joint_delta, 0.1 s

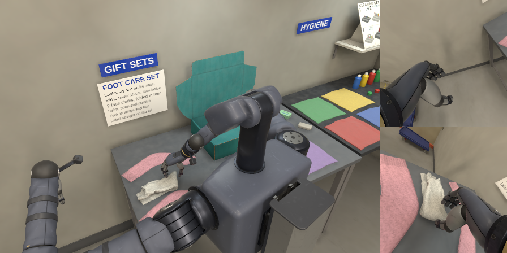R joints 93 31 -126 100 -131 18 -132, 527 -42 860, 5 7 -100, 60 80 8, 45, tips 15 17 124, 21 77 125, 4 77 125, -12 78 122, -27 80 109. L joints 41 74 -25 106 65 -78 29, 529 437 1069, 0 0 -100, -99 -11 0, 60, tips 15 -10 124, 21 -84 126, 4 -85 125, -13 -85 122, -28 -87 109. Torso joints 720. Base. Camera -282 430 1809, 66 -48 -58, -61 -79 -3

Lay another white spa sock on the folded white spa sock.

R500500496498502494496499t500500500i500499500m500501500r500500500l500501500 L500500500500500500500501t500500500i500500500m500500500r500500500l500500500 B500500500
